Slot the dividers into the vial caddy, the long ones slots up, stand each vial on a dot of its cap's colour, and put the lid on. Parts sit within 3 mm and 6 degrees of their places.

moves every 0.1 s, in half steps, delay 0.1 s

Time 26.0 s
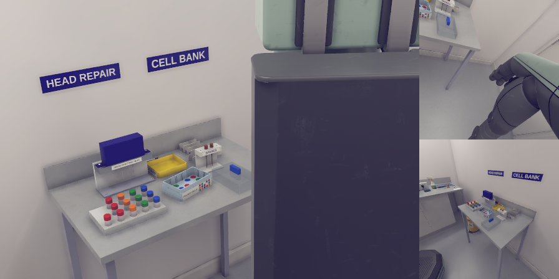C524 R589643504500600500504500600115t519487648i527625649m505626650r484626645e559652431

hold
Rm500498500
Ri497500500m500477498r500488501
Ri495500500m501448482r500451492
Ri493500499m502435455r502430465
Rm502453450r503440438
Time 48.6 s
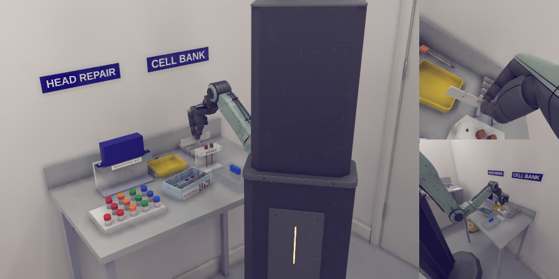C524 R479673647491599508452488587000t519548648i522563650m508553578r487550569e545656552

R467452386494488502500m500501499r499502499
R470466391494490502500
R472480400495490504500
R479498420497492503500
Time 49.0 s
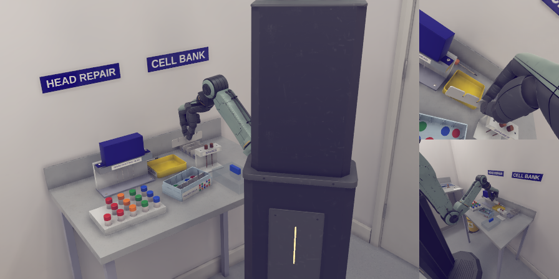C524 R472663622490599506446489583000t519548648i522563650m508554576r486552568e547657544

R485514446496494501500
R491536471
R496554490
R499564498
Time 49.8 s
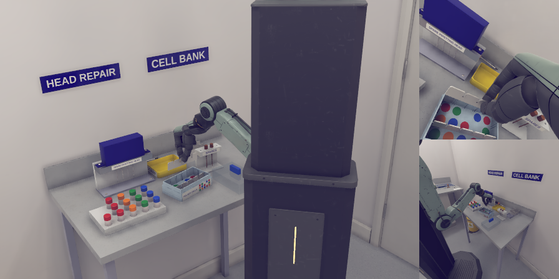C524 R468680609488599503442491581000t519548648i522563650m508554576r486552568e556659533

R500520500
R500508500
hold
hold
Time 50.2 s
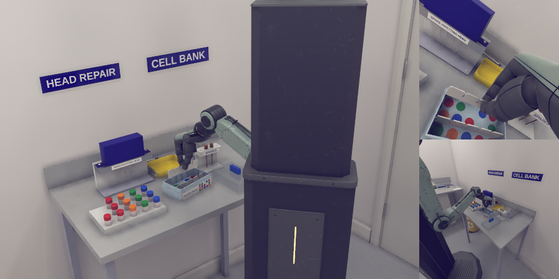C524 R468686609488599503442491581000t520548649i522564650m508554576r486552568e558659531

R500506500502500499500
R498514501500500497500
R497516500500500497500
R500514500
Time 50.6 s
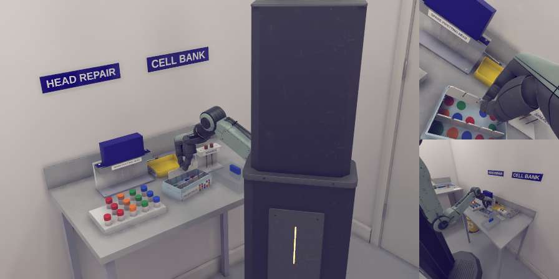C524 R468687609489599503442491581000t520548649i522564650m508554576r486552568e558659531

R503512500
R503510500
R503506503
R503504503
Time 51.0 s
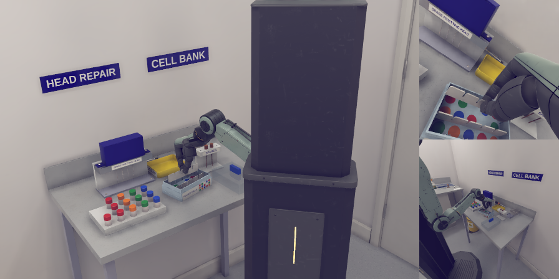C524 R468690609490599503442491581000t520548649i522564650m508554576r486552568e558659531

R501504502503500497500
R499508498506500495500
R497510497508500493500
R497512497506500495500
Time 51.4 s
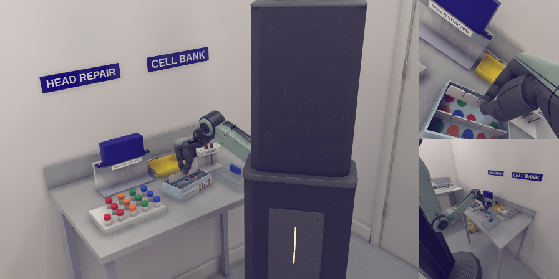C524 R469691609492599506442490581000t520548649i522564650m508554576r486552568e559659531

R497516497503500497500
R499520498
R500520500
R502520499t503512496
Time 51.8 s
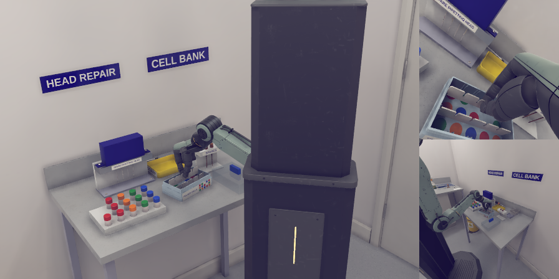C524 R468695609494599508441490580000t520548649i522564650m508554576r486552568e559659530

R500516500
R500512500
R500506500
hold
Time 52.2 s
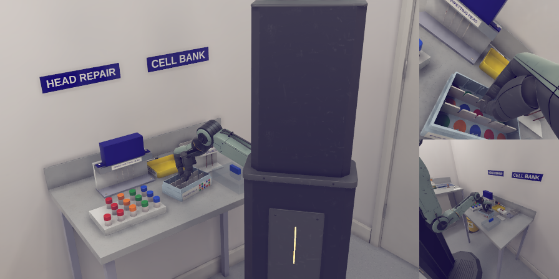C524 R468699609494599508441490580000t520548649i522564650m508554576r486552568e560659530

hold
R500500500t501506498i501494498
Rt500499500i500499500
Ri500501500
hold
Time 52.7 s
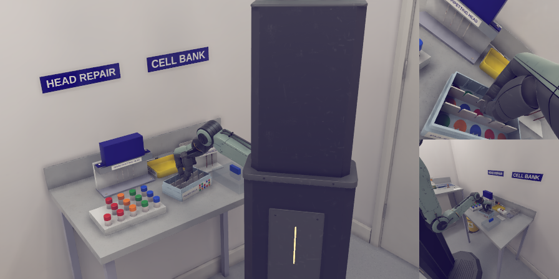C524 R468699609494599508441490580000t520547649i522565651m508554576r486552568e560659530

Rt500499500i500501500
R498498501i500501500
R498496501t500496500i499504500
R498492501
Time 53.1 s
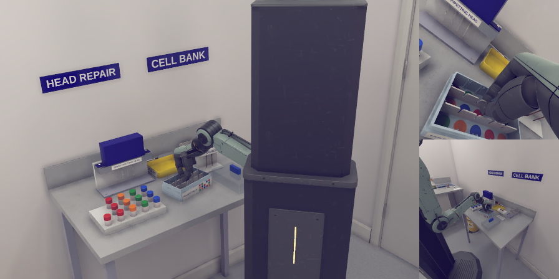C524 R468698609494599508441490580000t519546649i522566650m508554576r486552568e560659530

R500484500m500500502r500499502
R501476502m500498505r501498507
R500468503m500498509r501497508
R495462510502500499500m500499505r501498508
